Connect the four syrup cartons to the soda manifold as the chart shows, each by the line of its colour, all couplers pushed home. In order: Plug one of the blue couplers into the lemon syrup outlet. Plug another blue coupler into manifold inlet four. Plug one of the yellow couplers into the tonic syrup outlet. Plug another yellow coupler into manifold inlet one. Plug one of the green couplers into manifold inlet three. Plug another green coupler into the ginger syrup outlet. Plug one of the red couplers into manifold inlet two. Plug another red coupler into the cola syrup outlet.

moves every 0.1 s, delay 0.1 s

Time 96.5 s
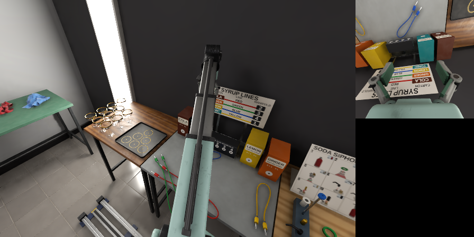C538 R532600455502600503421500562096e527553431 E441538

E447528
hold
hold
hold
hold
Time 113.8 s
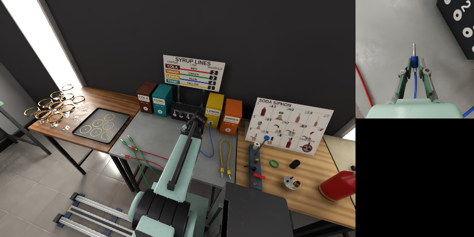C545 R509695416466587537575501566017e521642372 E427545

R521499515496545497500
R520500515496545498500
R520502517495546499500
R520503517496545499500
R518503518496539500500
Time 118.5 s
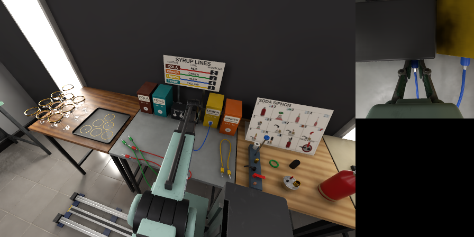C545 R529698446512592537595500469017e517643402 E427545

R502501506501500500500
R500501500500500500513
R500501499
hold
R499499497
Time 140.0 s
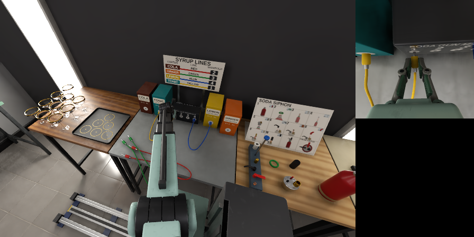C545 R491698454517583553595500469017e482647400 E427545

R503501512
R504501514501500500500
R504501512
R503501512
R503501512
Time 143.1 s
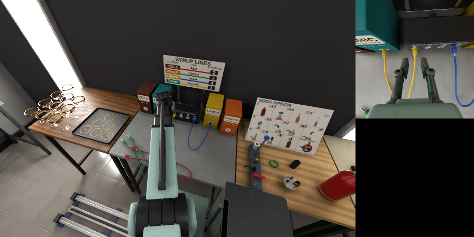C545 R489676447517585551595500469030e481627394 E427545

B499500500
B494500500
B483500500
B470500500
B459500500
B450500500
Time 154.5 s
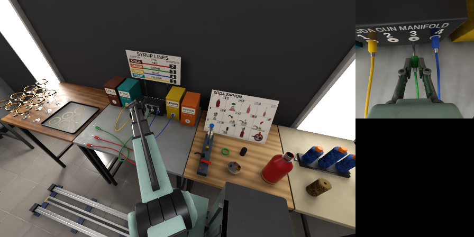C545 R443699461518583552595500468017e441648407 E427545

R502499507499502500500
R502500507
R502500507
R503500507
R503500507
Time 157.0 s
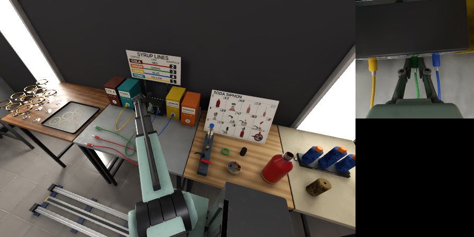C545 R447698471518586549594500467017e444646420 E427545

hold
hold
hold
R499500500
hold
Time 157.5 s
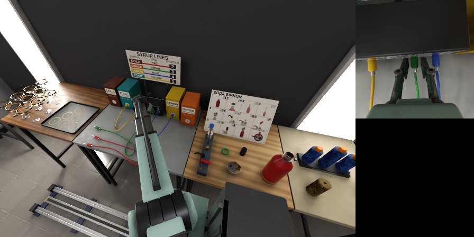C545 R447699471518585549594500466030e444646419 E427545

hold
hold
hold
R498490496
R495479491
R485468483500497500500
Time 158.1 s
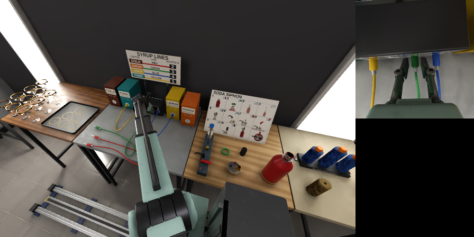C545 R446697470518585549594500466030e444646419 E427545

R474465477500493500500
R457470473501484500500
R442479471502475500500
R432489471502466500500
R427496472503461500500
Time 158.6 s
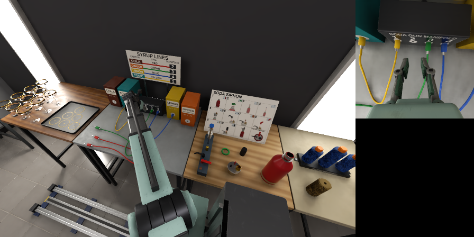C545 R430685460507585553599500486030e437635409 E427545

R425501473503457501500
R424503473503455501503
R424504473503454502500
R424504472502453502500
R424504472502454502500
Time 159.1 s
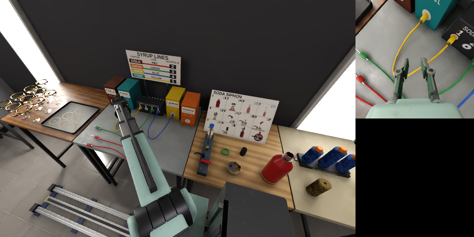C545 R399685448474583550588500547033e426636398 E427545

R424504472502456503500
R425507474502459503500
R428510475501464503500
R440514481500472502500
R455517487500481502500
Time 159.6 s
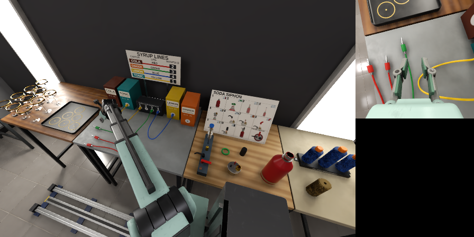C545 R367688437448580528546499589033e412639399 E427545

R473517494500489501500
R485514498
R493510501
R497507501
hold
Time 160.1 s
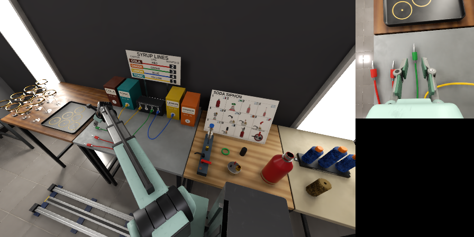C545 R357694434444580521534500594033e404645402 E427545

hold
hold
R495513502500498500500
R491526504500495500500
R487534505
R488533504
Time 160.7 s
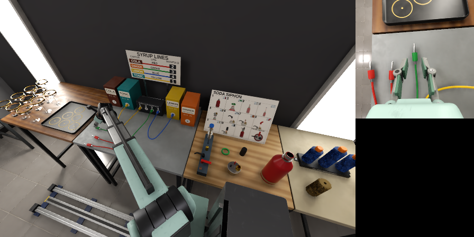C545 R356698435443580520532500595033e402649404 E427545

R491525502
R494517502500499500500
R497509501
hold
hold
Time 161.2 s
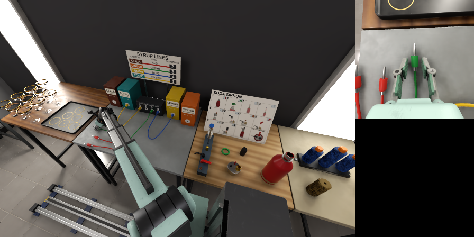C545 R352708436442580518529500596033e399658406 E427545

R500500500500500500467
hold
hold
hold
hold
hold
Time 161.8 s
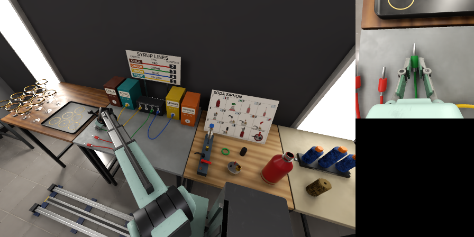C545 R352709436442580518529500596017e399658406 E427545

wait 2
R503490501
R508478502500501500500
R521462503500504500500
R534453503499507500500
R548451502499511500500
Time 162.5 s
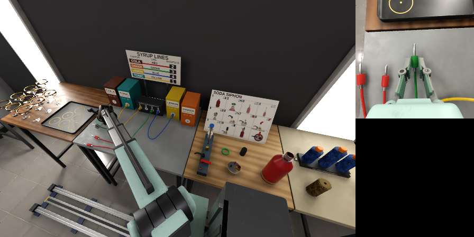C545 R355702437443580518531500595016e401652406 E427545

R556454499499514499500
R563460497500517498500
R567464495500518498500
R570469494499520498500
R570472494499521499500
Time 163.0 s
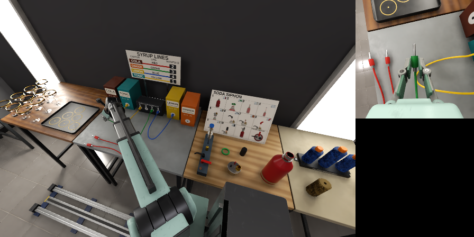C545 R378683437449581529549500587016e420635399 E427545

R572476494499523499500
R573478494499524498500
R574482493499524498500
R575486493498524498500
R576490493498525498500
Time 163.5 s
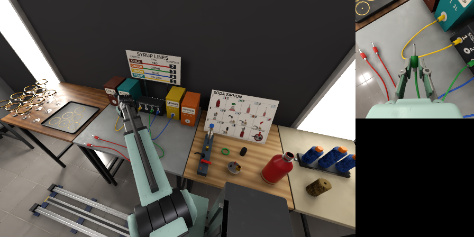C545 R409673434462582542575501566016e441626387 E427545

R577495493498525498500
R577499493498525498500
R577503493498525499500
R576508493498525499500
R576512492498524499500
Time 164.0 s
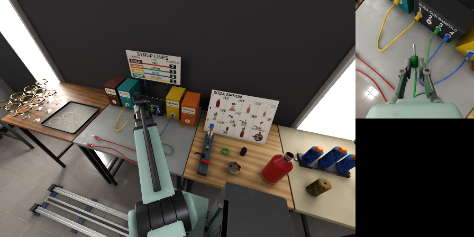C545 R442671431480584550594501535016e460623378 E427545

R575516492498523498500
R574519492498522499500
R573522492498522499500
R573524492498521499500
R572526492498519499500
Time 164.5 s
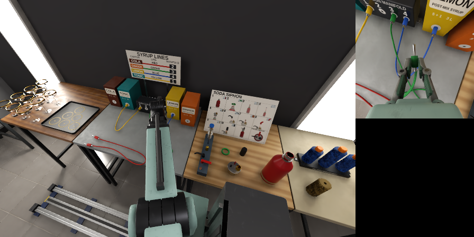C545 R474677428498586552600501502016e478628373 E427545

R571529492499518499500
R568532493499516499500
R563534496499515499500
R548532502499510500500
R532528508499506500500
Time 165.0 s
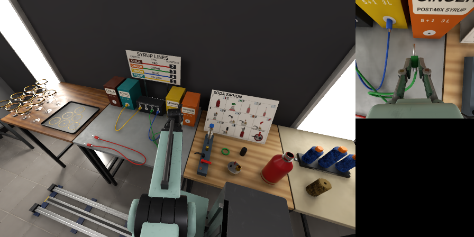C545 R504690425511586549597501476016e495637372 E427545

R517520510
R508513509
R503507507
R502505505
hold
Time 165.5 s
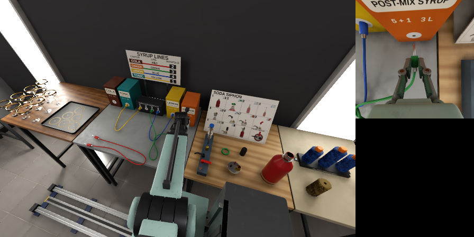C545 R512698428514587548596501471016e501644376 E427545

hold
hold
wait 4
R500500501
R501499503
R502499505
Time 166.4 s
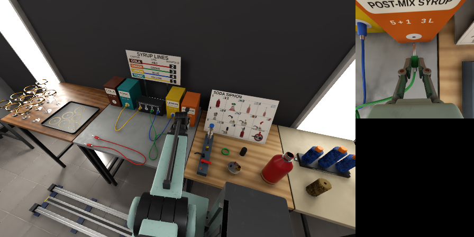C545 R513699429514587548596500471016e502645377 E427545

R502499506
R502499507500500499500
R502499507
R502500507
R502500507
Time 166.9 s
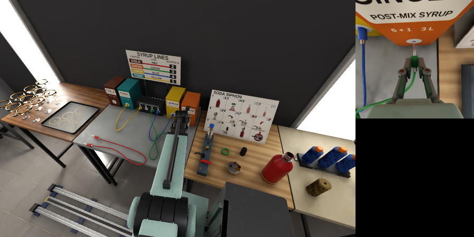C545 R513698432515587548596500471016e502644380 E427545

R502500507
R502500507
R503500507
R502500508
R502500507
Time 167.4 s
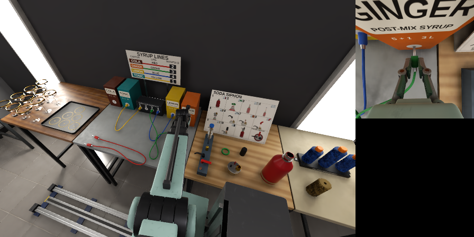C545 R514698435515587548596500471017e503645383 E427545

R502500507
R503501508
R503501509
R503500509
R503501510
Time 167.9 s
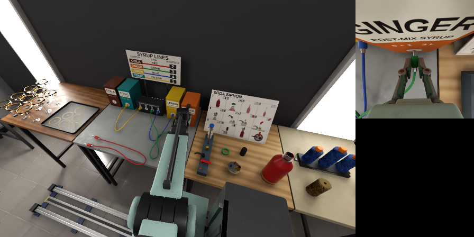C545 R515698437515587547596500471017e504645386 E427545

R503501511
R504501512
R504501514
R505501515
R504501514
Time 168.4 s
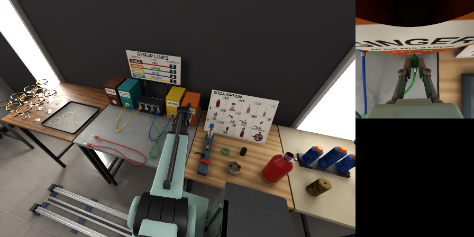C545 R516698439514587547596500471017e504644388 E427545

R504501513
R504501513
R504501515
R505501517
R505501518
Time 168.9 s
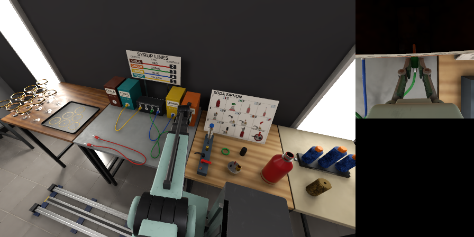C545 R517698441514588546596500471017e505644391 E427545

R505500518
R505500517
R504500514
R503500511
R503500512
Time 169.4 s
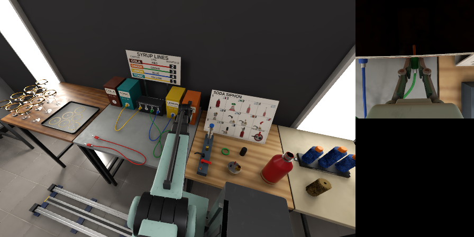C545 R518699446515587546596500471016e506645395 E427545

R503500513
R503500512
R503500511
R503500512
R503500512
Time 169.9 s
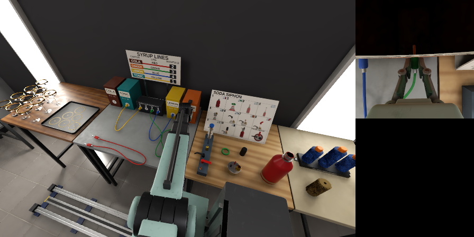C545 R519699449515587547596500471016e507645398 E427545

R503500511
hold
hold
R501500504501500500500
R500501499500500500513
R499501498
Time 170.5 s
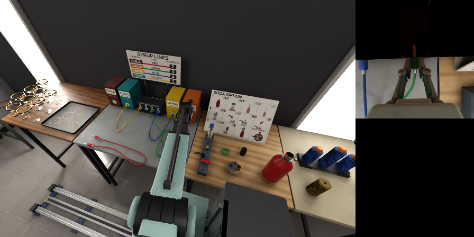C545 R519699449514588546596500471016e507645399 E427545

hold
hold
hold
R500500500
hold
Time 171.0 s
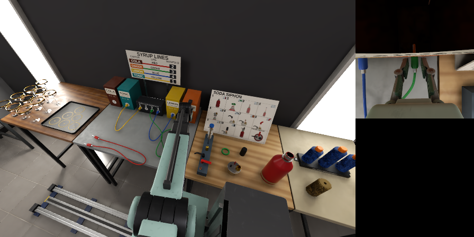C545 R519699449514588546596500471030e507645398 E427545

hold
R498490496
R494480492
R480469485500498500500
R463466480500495500500
R446470477501491500500
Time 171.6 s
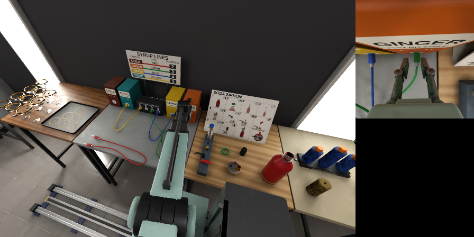C545 R515692446514588546596500472030e505640396 E427545

R436478477501487500500
R430488480502484500500
R428494482502482500500
R426498483502480500500
R426500483502479500500
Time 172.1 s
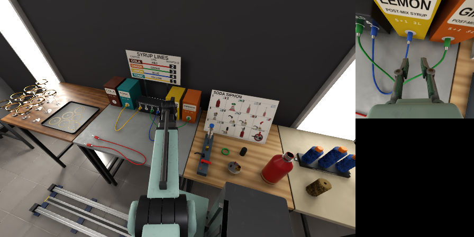C545 R487685437505587550600499492030e487633384 E427545

R425501484502477501500
R425502484501477501500
R425502484502476501500
R425502484502475501500
R425502484502475502500
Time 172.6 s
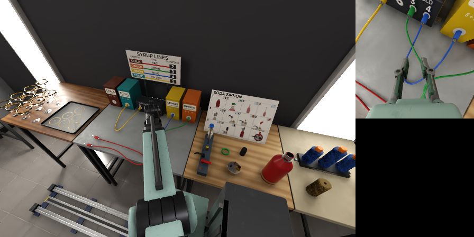C545 R455685430488585551597499525030e469634377 E427545

R425502484501475502503
R425502484501475502500
R424502483502475502500
R424502483502475502500
R425502483501476502500
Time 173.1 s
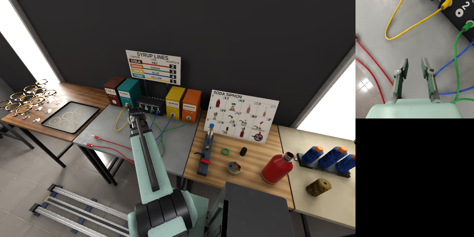C545 R423686422469584545582499558033e452635374 E427545

R425502484501477502500
R425503484501478502500
R425504484501479502500
R425505485501480502500
R426508486500481502500
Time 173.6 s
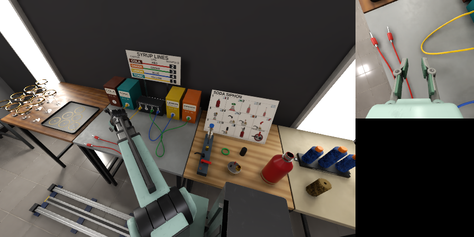C545 R391687415454582534559499581033e432637374 E427545

R430510487500484502500
R443513490500488502500
R458513494500492502500
R476513498
R487511500
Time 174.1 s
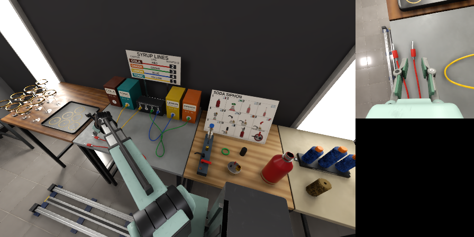C545 R366691411447581525542500591033e413641377 E427545

R494508501500499500500
R497506501
hold
hold
hold
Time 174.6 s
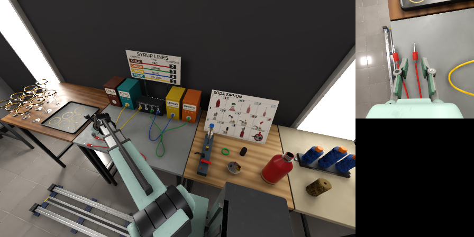C545 R364695411447581524541500591033e410644378 E427545

hold
R495513503500499500500
R490526505500498500500
R487535506
R488533505500498500500
R491525503
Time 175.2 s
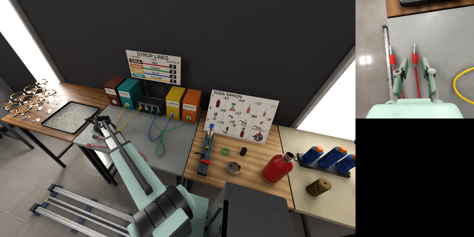C545 R361703412446581523540500592033e407650380 E427545

R494516502
R497509501
hold
hold
R500500500500500500467
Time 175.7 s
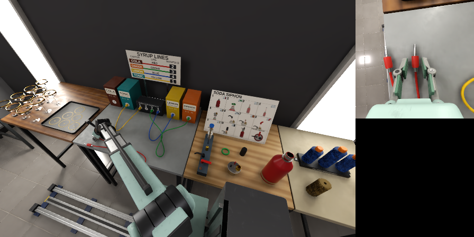C545 R359709413446581523539500592033e405657381 E427545

hold
hold
hold
hold
hold
hold
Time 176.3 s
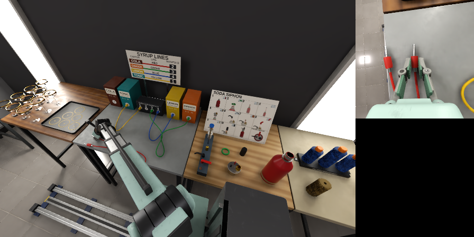C545 R359709413446581523539500592017e405657381 E427545

hold
R500490501
R501478501500501500500
R505463504500504500500
R512454507500509500500
R524449515500516500500
R536450522500523499500
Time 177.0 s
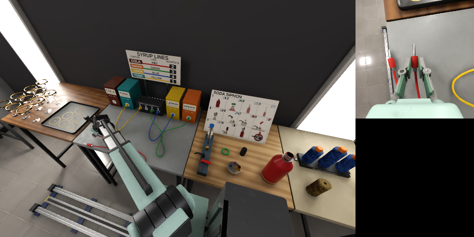C545 R360698414447581525543500590017e406648381 E427545

R548456529499530499500
R555463533499534499500
R560473536499537499500
R563481538499539498500
R564491539499541498500
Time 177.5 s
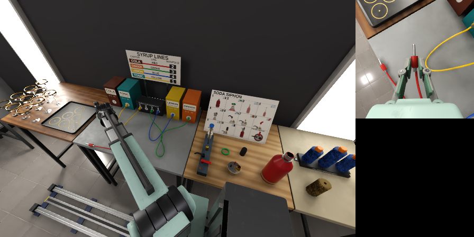C545 R380680426462582543576501565017e416632381 E427545

R565498539499541499500
R564508538499541499500
R564517538499540499500
R561525538498538499500
R558530539498535499500
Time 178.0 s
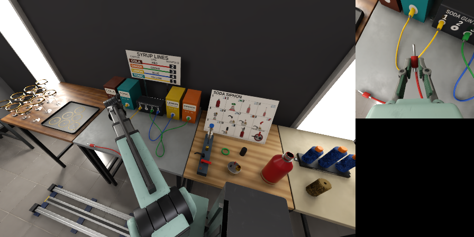C545 R407680442493584554599501512017e424631390 E427545

R551533539499530499500
R542534537499524499500
R530531532499516500500
R519526526
R511518518500503500500
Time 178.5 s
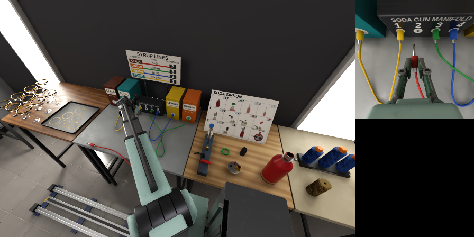C545 R428693458515585551596500471017e429642406 E427545

R505512512
R502507507
R501504505
hold
R501501501
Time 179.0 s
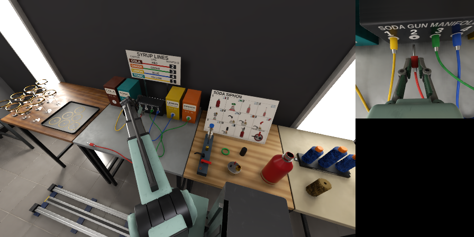C545 R430698463517585551595500469017e431647412 E427545

hold
hold
R500500501
R501500503499502500500
R502500506
R503500507498503500500
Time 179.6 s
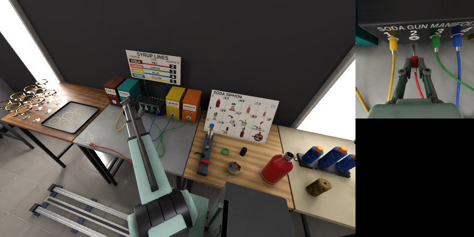C545 R431699464517585550595500468017e431647413 E427545

R503500507498503501500
R502499507498503501500
R502499506499503500500
R502500506
R502500507500501500500
